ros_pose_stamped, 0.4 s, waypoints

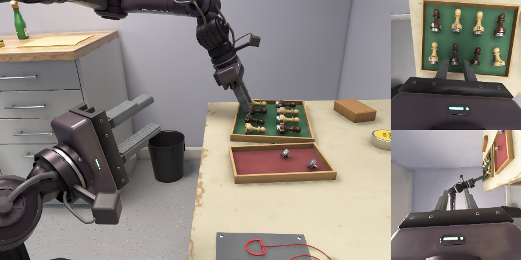R 452 220 180, -13 98 16, -2 16 -99, 38. L 308 641 43, 32 28 -91, 56 -83 -6, 35. Camera 803 -10 350, -67 61 -43, 69 72 -5
right_pose: {position: {x: 0.4523, y: 0.2199, z: 0.1802}, orientation: {x: -0.647, y: -0.042, z: 0.052, w: 0.760}}
right_gripper: {position: 0.0376}
left_pose: {position: {x: 0.3080, y: 0.6407, z: 0.0435}, orientation: {x: -0.936, y: -0.278, z: -0.197, w: 0.089}}
left_gripper: {position: 0.0347}

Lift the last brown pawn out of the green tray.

right_pose: {position: {x: 0.4523, y: 0.2194, z: 0.1804}, orientation: {x: -0.647, y: -0.042, z: 0.052, w: 0.760}}
left_pose: {position: {x: 0.3238, y: 0.5915, z: 0.0651}, orientation: {x: -0.957, y: -0.201, z: -0.198, w: 0.073}}
